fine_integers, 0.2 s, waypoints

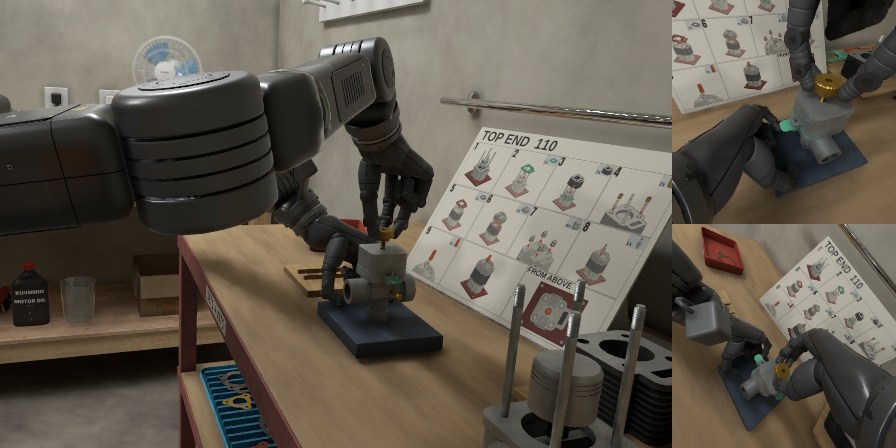R 599 40 146, -1 2 -100, 74 68 1, 19, tips 14 29 124, 23 62 125, 5 64 125, -10 43 55, -22 42 51. L 594 81 30, 11 -57 -81, -98 -18 -1, 39, tips 16 -10 115, 15 -84 116, 6 -44 74, -10 -40 66, -21 -39 59. Base. Camera 390 -718 329, 19 96 -22, 98 -18 6
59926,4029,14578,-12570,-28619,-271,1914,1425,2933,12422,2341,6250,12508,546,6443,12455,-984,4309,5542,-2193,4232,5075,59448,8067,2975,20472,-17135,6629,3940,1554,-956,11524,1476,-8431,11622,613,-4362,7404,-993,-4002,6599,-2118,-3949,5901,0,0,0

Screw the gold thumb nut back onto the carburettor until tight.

59961,4038,14254,-12571,-28616,-269,458,1527,4349,12013,2228,5579,12298,576,5696,12161,-994,4331,5511,-2158,4231,5077,59389,8107,1931,20557,-17143,6493,4307,854,-756,11624,1461,-8810,11715,615,-4364,7415,-1010,-4002,6643,-2162,-3945,5837,2,-6,-4
